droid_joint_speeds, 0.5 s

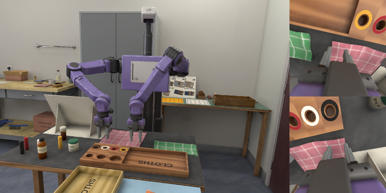R joints 85 47 64 108 -83 -75 87, 436 -180 52, 0 0 -100, -1 -100 0, 40. L joints 112 -7 33 95 -47 -39 85, 433 16 52, 0 0 -100, 6 -100 0, 40. Torso joints 831. Base. Camera 1502 260 533, -96 -18 -20, -19 98 3

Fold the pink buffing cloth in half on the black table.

[-0.09, -0.05, -0.03, -0.10, -0.09, 0.11, -0.18, 0.58, -0.14, -0.05, -0.05, -0.12, -0.05, 0.04, -0.08, 0.57, 0.000, 0.000, 0.000, 0.000]
